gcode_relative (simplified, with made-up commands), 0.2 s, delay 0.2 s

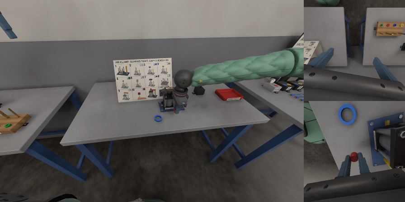R 585 -91 72, 0 0 -100, 97 23 0, 21. L 546 655 448, 0 0 -100, 0 100 0, 110. Base. Camera 144 12 508, 76 8 -65, 10 -99 0

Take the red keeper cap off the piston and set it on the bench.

T1 G91 G1 X-0.9 Y-0.1 Z-12.4 A0.0 B0.0 C0.0 S0.0
T2 G91 G1 X0.4 Y0.4 Z-0.3
